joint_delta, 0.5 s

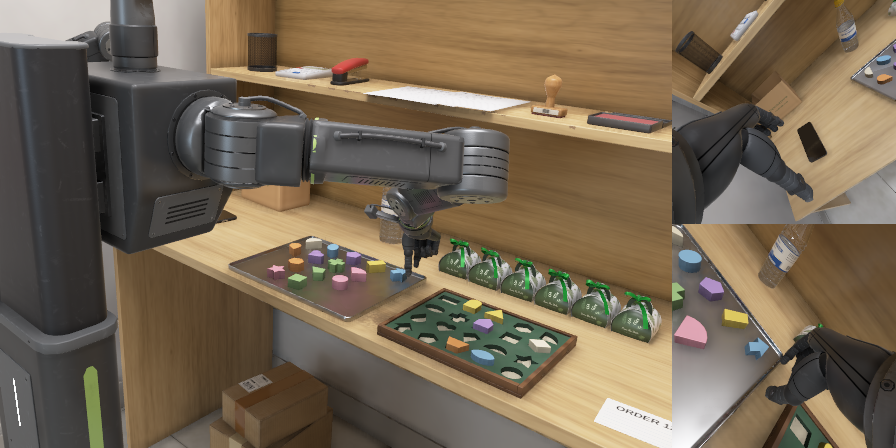R joints 88 49 -113 104 47 -43 62, 551 -180 57, -1 -1 -100, 96 27 -1, 22, tips 13 15 105, 13 63 105, 5 36 62, -8 34 55, -18 33 50. L joints -59 71 84 131 84 -80 23, 361 414 281, 0 0 -100, -100 0 0, 81, tips 13 10 103, 18 -89 104, 3 -90 105, -11 -90 102, -24 -88 86. Torso joints 666. Base. Camera -454 -818 552, 72 61 -33, 66 -75 5

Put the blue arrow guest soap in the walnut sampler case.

R472406514416499505515501t500500500i500501500m500500500r500500499l500500500 L526497480500497492498500 B500500500
